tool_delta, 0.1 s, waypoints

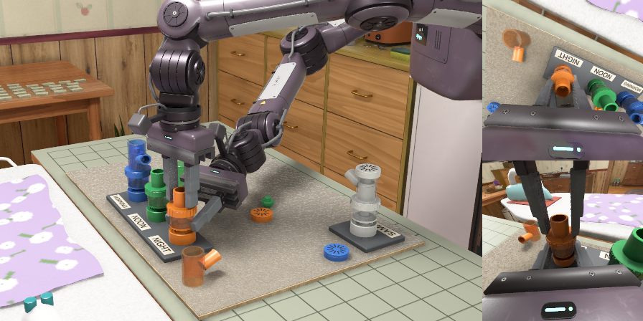R -91 459 951, -49 29 -82, -86 1 51, 41. L -94 413 946, 0 100 0, -74 0 67, 35. Base. Camera 1371, 0 35 94, 100 -1 0

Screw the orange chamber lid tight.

R500500500500499499494 L500500500500500403500 B500499500
